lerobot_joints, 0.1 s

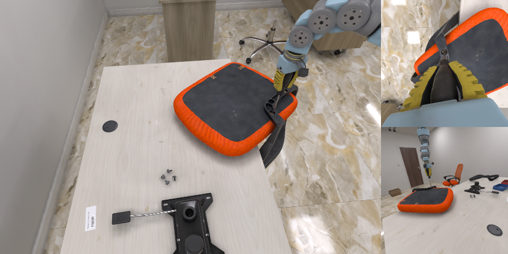R joints 2 21 3 9 2 -33 41, 792 -62 245, 0 0 -100, 72 69 0, 17. Torso joints 428. Base. Camera 839 695 854, 26 -57 -78, -92 -39 -2
{"j1.pos": 1.6, "j2.pos": 21.5, "j3.pos": 2.6, "j4.pos": 8.9, "j5.pos": 2.3, "j6.pos": -33.4, "j7.pos": 40.5, "grip.pos": 19, "t1.pos": 427.6, "forward.pos": 0.0, "left.pos": 0.0, "turn_left.pos": 0.0}

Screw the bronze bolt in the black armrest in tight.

{"j1.pos": 1.7, "j2.pos": 21.5, "j3.pos": 2.6, "j4.pos": 9.0, "j5.pos": 2.4, "j6.pos": -33.5, "j7.pos": 40.4, "grip.pos": 5, "t1.pos": 427.6, "forward.pos": 0.1, "left.pos": 0.0, "turn_left.pos": 0.0}
